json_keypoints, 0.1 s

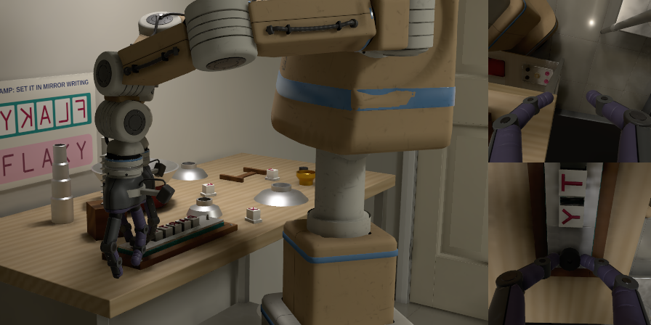R 397 -90 825, 0 0 -100, -64 77 0, 22, tips 0 -20 146, 0 19 146. L 442 173 867, 0 0 -100, 58 81 0, 41, tips 0 29 146, 0 -28 146. Base. Camera 551 1327 1280, -25 -95 -21, -97 25 1
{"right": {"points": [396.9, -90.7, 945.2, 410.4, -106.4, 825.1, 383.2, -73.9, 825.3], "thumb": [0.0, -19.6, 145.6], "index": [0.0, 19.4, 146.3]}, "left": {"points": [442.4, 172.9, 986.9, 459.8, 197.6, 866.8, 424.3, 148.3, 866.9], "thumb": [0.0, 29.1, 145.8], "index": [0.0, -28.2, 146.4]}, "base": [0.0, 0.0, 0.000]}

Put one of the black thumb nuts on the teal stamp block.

{"right": {"points": [396.7, -90.9, 945.1, 411.9, -108.8, 825.0, 381.1, -72.0, 825.2], "thumb": [0.0, -23.2, 145.6], "index": [0.0, 22.9, 146.2]}, "left": {"points": [442.4, 172.8, 986.9, 459.8, 197.6, 866.8, 424.3, 148.2, 866.9], "thumb": [0.0, 29.0, 146.2], "index": [0.0, -28.5, 146.7]}}
